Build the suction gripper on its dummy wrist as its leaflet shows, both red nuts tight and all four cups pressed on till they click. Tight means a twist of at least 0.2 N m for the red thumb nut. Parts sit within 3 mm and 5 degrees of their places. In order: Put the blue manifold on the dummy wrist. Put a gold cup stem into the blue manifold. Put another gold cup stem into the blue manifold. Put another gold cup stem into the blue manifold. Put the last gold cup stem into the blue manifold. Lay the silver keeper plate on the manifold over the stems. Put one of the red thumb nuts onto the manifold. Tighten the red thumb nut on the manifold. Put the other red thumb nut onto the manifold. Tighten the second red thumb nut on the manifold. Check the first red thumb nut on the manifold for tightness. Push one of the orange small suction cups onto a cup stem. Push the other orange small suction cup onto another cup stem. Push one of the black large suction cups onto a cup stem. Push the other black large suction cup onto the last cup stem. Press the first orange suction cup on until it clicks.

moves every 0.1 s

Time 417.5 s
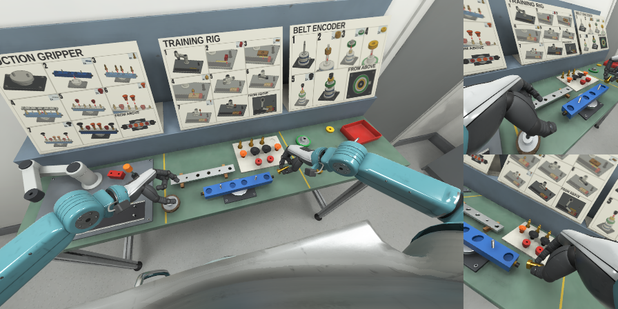C554 R546637332472596493472499596001t515535624i516557626m507544567e619580262 L456627307567574502503500400034t515487625i516419626m506457574e385588220 E486554

R491492495506495483500
R490493495506495483500
R489494495506495484500
R488494495506495484500
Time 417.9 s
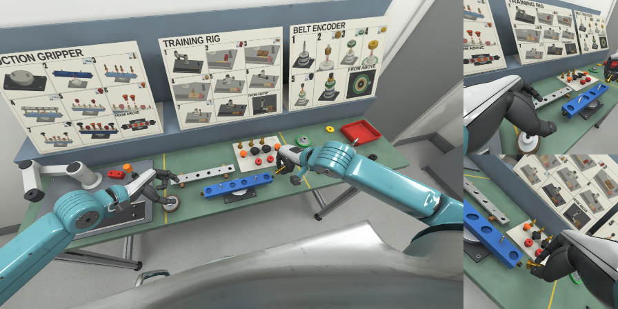C554 R543634330496600501465498593001t515535624i516557626m507544568e615585265 L456627307567574502503500400034t515487625i516419626m506457574e385588220 E486554

R489494495506495484500
R489494495507495484500
R489494495507495484500
R489495495506495483500
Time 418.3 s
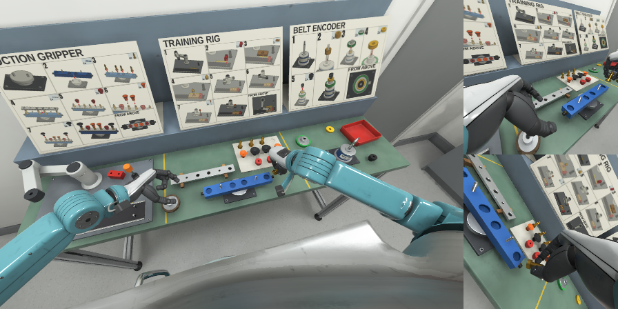C554 R539632328520597511457498590001t515535624i516557626m507544568e607592269 L456627307567574502503500400034t515487625i516419626m506457574e385588220 E486554

R489496494506495483500
R488499494507495484500
R487502495508495485500
R487505496509495485500
